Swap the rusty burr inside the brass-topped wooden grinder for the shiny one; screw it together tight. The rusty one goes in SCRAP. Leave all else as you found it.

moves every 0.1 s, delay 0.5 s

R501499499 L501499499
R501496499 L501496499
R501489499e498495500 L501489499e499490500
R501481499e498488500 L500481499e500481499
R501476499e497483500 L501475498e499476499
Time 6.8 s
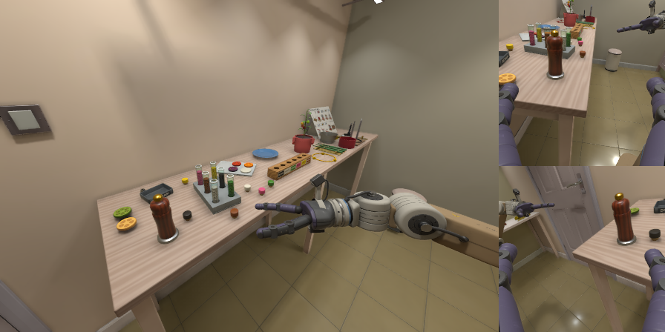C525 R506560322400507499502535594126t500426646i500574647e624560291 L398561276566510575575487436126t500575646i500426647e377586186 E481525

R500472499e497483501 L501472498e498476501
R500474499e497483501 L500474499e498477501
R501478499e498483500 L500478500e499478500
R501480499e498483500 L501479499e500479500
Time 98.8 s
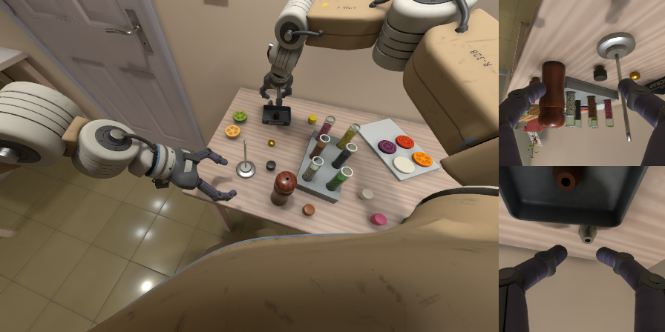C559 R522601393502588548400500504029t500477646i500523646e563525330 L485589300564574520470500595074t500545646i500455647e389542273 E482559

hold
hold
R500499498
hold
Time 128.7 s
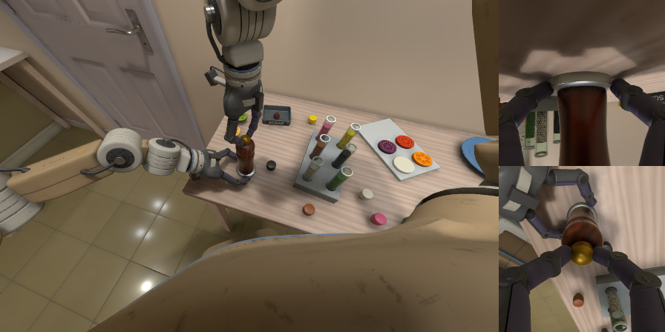C559 R496574319500600500576500564017t500483645i500517647e549489315 L494611318575562523470500596055t500536646i500465646e396560272 E482559

R500500499500555500500t500510496i500486495 Lt500496500i500513498
R500500498500554500500i500485494e499499499 Lt500500501i500507499
R500500499500555500500 Lt500499500
R501499499500555500500t500510496e499502501 Lt500499500i500504500
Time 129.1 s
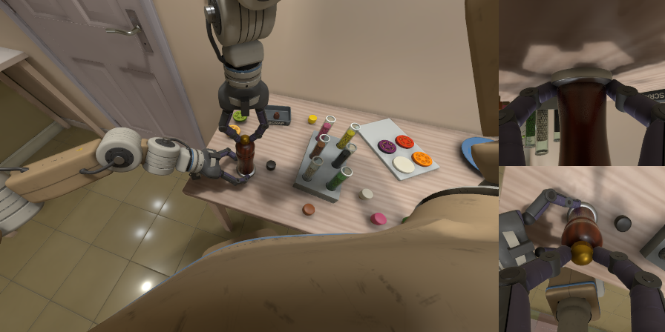C559 R496574319500600500599500490018t500483645i500517646e549490316 L494610319575562523471499596046t500531644i500468646e396560272 E482559

R500500499500555501500t500511496i500483494e500500500 Lt500499500i500503500
R500500499500555501500t500512496 Lt500501500i500502500
R500499499500555500500e499500499 Li500502500
R500500499500556500500 Li500501500
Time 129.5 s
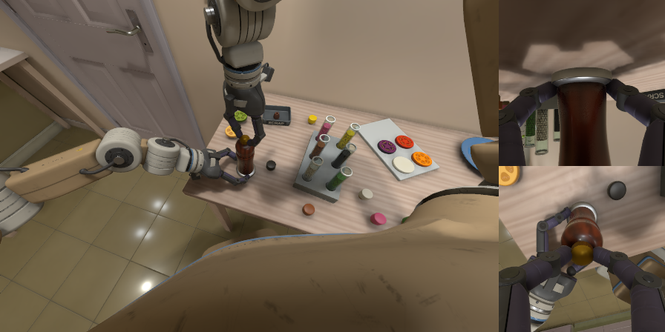C559 R496575320500600500569500427017t500483645i500517646e549490316 L494610319575562524470500596048t500532646i500468646e396560272 E482559

R500500499500555500500e499502501 Li500502500
R500500499500556500500t500510496i500485495e499499500 Lt500499501i500504500
R500500499500555500500i500486495 Lt500498500i500505499
R500500499500555501500t500509497i500487496e500500500
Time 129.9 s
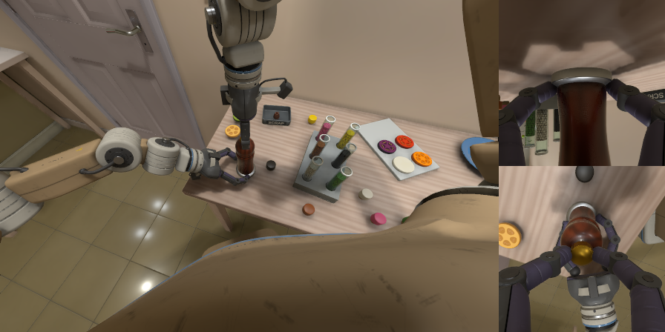C559 R496575319500600500485500401017t500483645i500517646e549490316 L494610319575562524470500595049t500533645i500467646e396560272 E482559

R500500499500554501500 Lt500499500i500504500
R501500499500554500500e499500499 Lt500501500i500503500
R500500499500554500500i500488496e499499499 Li500502500
R500500499500555500500t500508497i500489496
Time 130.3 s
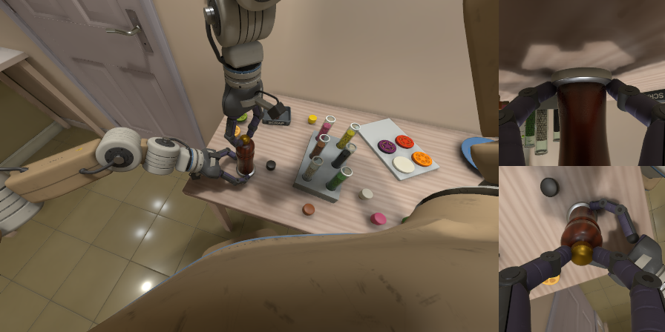C559 R496575319500600500418500443017t500483645i500517646e549490316 L494610319575562524470500595049t500532645i500467646e396560272 E482559

R501500499500554501500e500507505 Li500503500
R501500499500551501500i500489497e500501501 Lt500499501i500505500
R501500499500532500500 Lt500498500i500506499
Ri500488496
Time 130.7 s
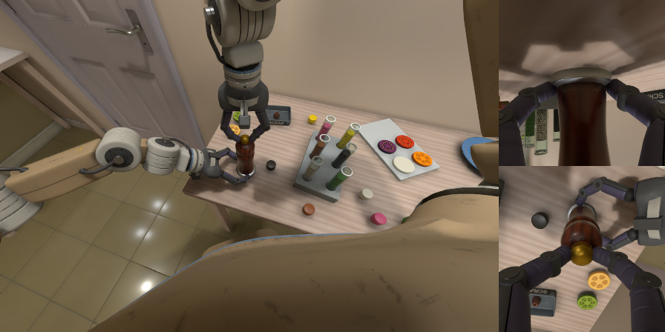C559 R496575319500600500402500520017t500483645i500517646e549489315 L494610319575562524470500595050t500533645i500467646e396560272 E482559

Lt500499500i500504500
Lt500500501i500503500
Rt500506498i500491497 Lt500501500i500502500
R501500499500496500500t500502499i500497499
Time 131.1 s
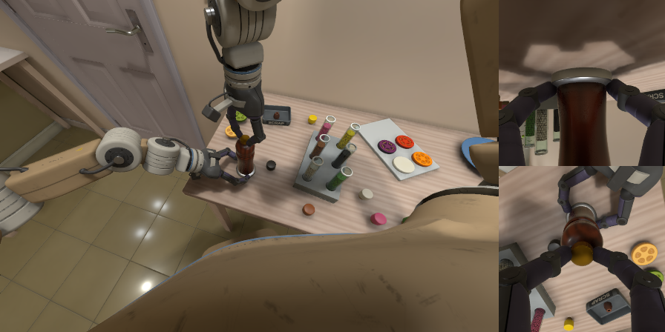C559 R496575319500600500436500577018t500483645i500517647e549490316 L494610319575562524470500595049t500533645i500467646e396560272 E482559

R501501499500489500500t500499500i500501500 Lt500501500i500501500
R501501499500471500500t500497500i500503500e499496496 Li500503500
R501500499500453500500t500496500i500504500 Lt500498501i500505500
R501499499500444500500 Lt500498500i500506499
R501499499500442500500t500499500e498491493
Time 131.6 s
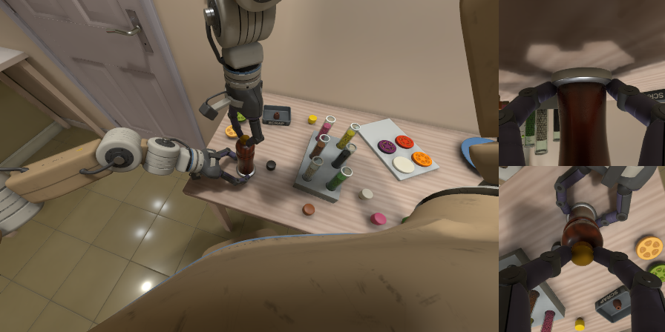C559 R496575319500600500437500578018t500483645i500517647e549490316 L494610319575562524470500595049t500533645i500467646e396560272 E482559

R501499499500444500500t500499500i500502500 Lt500499500i500504500
R501498499500443500500t500499501i500501500 Lt500500501i500503500
R500499499500442500500 Lt500501500i500502500
R500499499500443500500t500499501e497492492 Lt500501500i500502500
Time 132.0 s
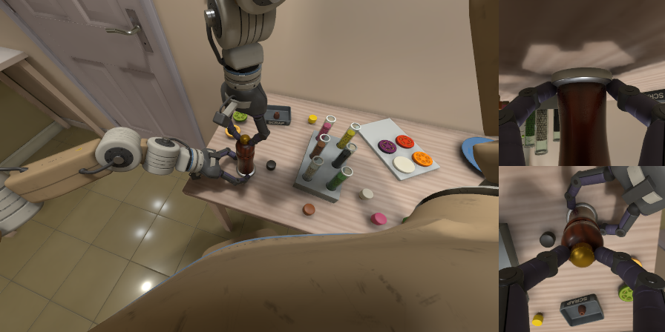C559 R496575319500600500404500527026t500479645i500521647e549488314 L494610319575562524470500595049t500533646i500467646e396560272 E482559

R501499499500443500500t500499500 Li500501500
R501498499500443500500 Li500502500
R501498499500444500500e497493491 Lt500499500i500504500
R501499500500443500500 Lt500498500i500505500
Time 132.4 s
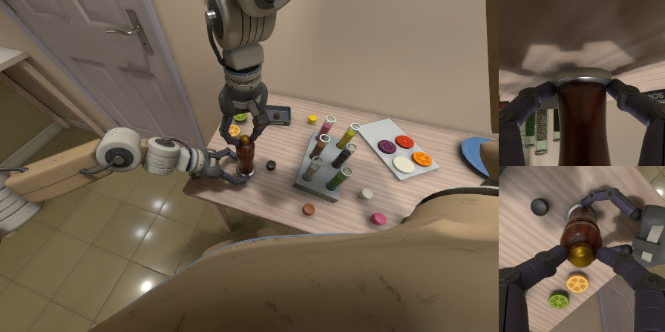C559 R496575319500600500410500457028t500478646i500523647e549485312 L494610319575562524470500595049t500533646i500467646e396560272 E482559

R501499499500443500500
R501499499500444501500e496493491
R501499499500442501500 Lt500500501i500504500
R501499499501443500500 Li500503500
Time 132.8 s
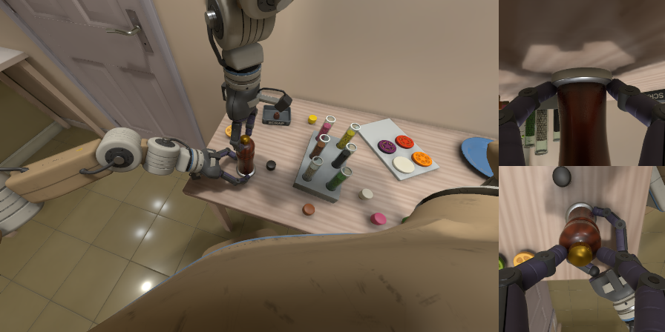C559 R496575319500600500482500402029t500477646i500523647e548481308 L494610319575562524470500595050t500533645i500467646e396560272 E482559

R500499499501444500500e497499498 Lt500501500i500502500
R501499499500443500500e500502502 Lt500501500i500501500
R501499500500444500500
R501499500500444500500e500501501
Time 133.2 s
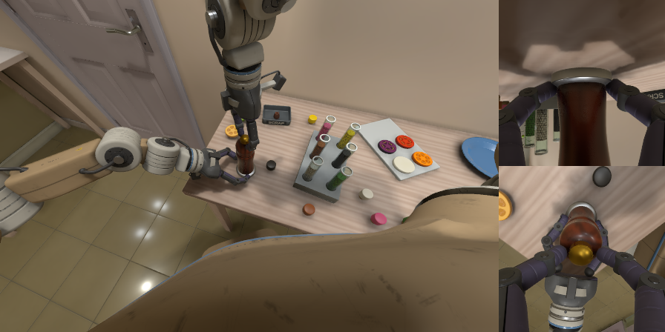C559 R496575319500600500553500415030t500477646i500523647e547479305 L494610319575562523470500596049t500533645i500467646e396560272 E482559

R501498499500443500500 Li500503500
R501499499500443500500e500501502 Lt500499500i500504500
R501499499500443500500
R501499499500443500500e500503504
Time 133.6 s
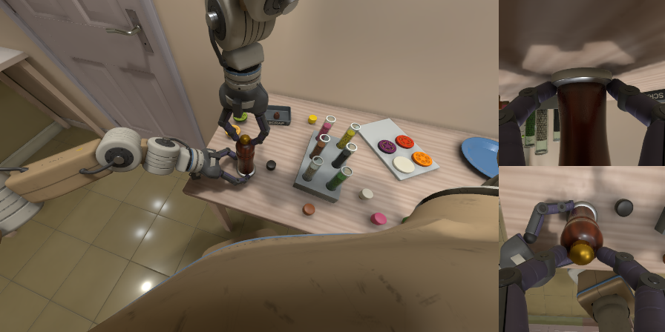C559 R496575319500600500600500493030t500477646i500523647e546477302 L494610319575562524470500595050t500533645i500467646e396560272 E482559

R500499499500444500500 Li500503500
R501499499500444500500 Lt500500501
R501498499500444500500 Lt500501500i500502500
R501499499500448500500
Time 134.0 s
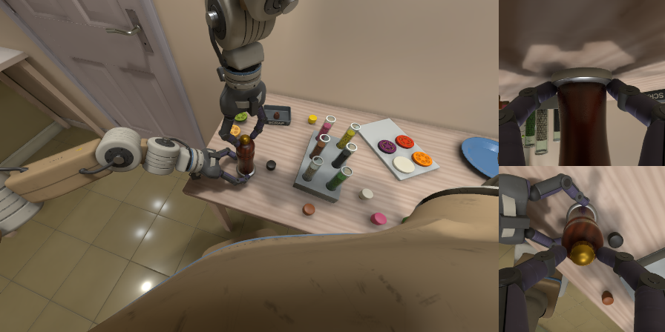C559 R496575319500600500579500561030t500477646i500523647e546477302 L494610319575562524470500595049t500533645i500467646e396560272 E482559

R501499500500466501500 Lt500501500i500501500
Li500502500
R501499499500498500500 Lt500499501i500503500
R501499499 Lt500499500i500504499
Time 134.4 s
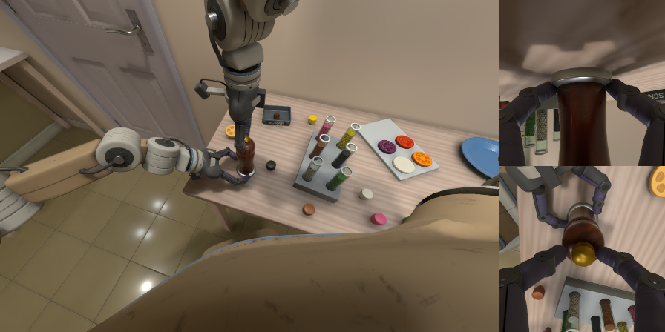C559 R496575319500600500508500600030t500477646i500523647e545477301 L494610319575562523470500596049t500533646i500467646e396560272 E482559

R501499499500501500500t500505500i500495500 Lt500499500
R501499500500504500500 Li500503500
R501498500500511500500t500505500i500495500
R500498499500529500500t500502499i500495498
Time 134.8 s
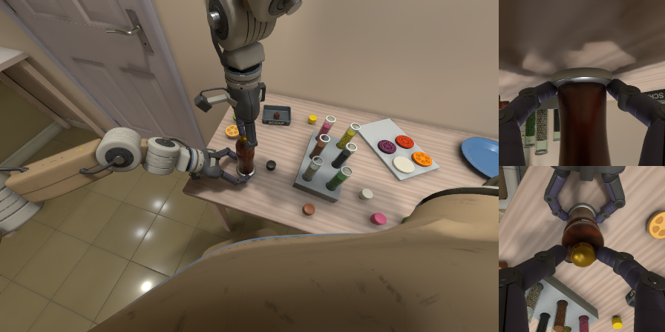C559 R496575319500600500467500595030t500477646i500523647e545475299 L494610319575562523470500596050t500533645i500467646e396560272 E482559

R500499499500546500500t500509496i500485494
R501499499500555500500t500514493i500477489
R501499499500557500500
R501499499500557500500t500514494i500477489
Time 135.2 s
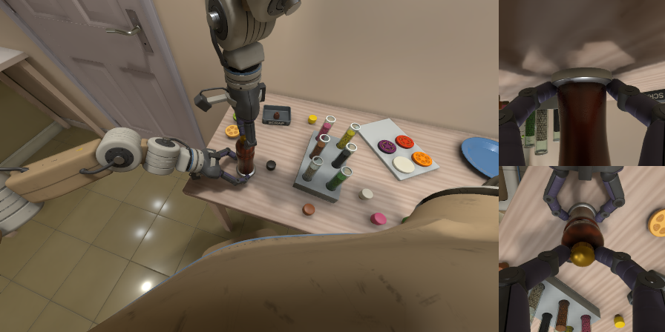C559 R496575319500600500472500596023t500481646i500520647e544475299 L494610319575562524470500595049t500533645i500467646e396560272 E482559

R501498498500556500500t500516493i500475488e502506507
R501498498501556500500t500517492i500472486
R501498498500557500500t500518492i500471486
R501498498500557500500
